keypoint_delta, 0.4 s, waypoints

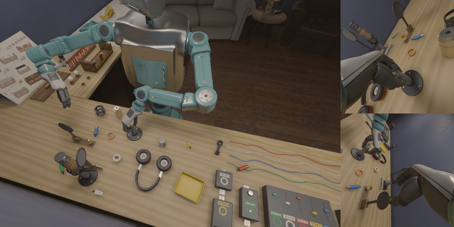R -488 573 488, -7 92 -38, 74 -21 -64, 46, tips 15 16 124, 21 77 126, 4 78 126. L -204 745 464, 1 100 0, 74 0 68, 19, tips 16 -29 124, 20 -62 126, 3 -62 125. Base. Camera 823, 0 80 60, 100 0 0

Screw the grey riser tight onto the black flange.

R500500500497501503503499497t500500500i500500500m500500500 L502501500494499475503499526t502476492i500516494m501506498
